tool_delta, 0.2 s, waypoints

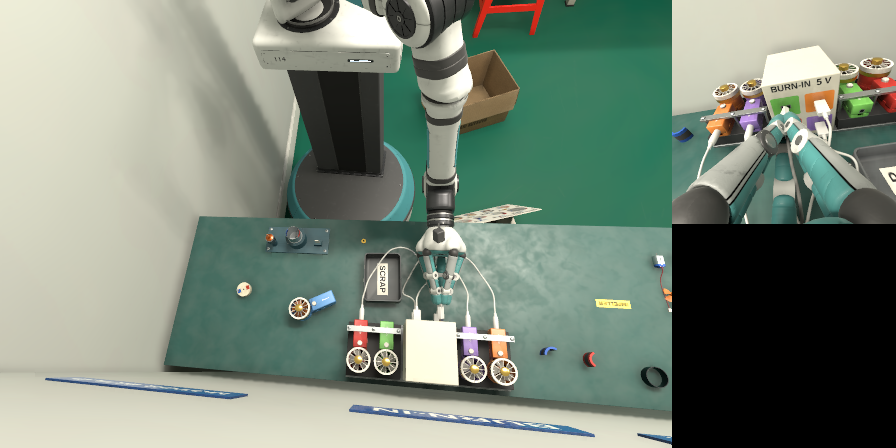R 129 792 151, -7 21 -98, -42 88 22, 1, tips 0 -7 150, 10 -3 152, 7 7 152, -4 7 151, -10 -3 152. Base. Camera 1681, -12 92 38, 99 13 0

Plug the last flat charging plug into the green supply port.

R501500504500500500499t500510495i489504494m492491494r506492495l512504494 B500500500
